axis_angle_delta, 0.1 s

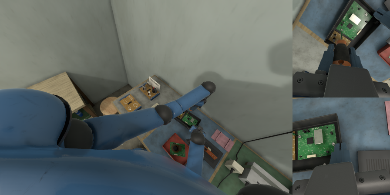R 445 -290 846, 62 -27 -74, -40 -92 0, 2. L 549 -206 969, 0 0 -100, -100 -1 0, 33. Base. Camera 98 21 1622, 54 17 -83, 30 -95 0

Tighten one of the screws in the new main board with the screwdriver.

right position: 0.0 0.0 0.0; rotation: 0.37 0.89 0.27 0.2; gripper: 0.0
left position: -0.1 -0.1 0.0; rotation: 0.00 0.00 1.00 28.1; gripper: 2.3
base: 0.0 0.0 0.0
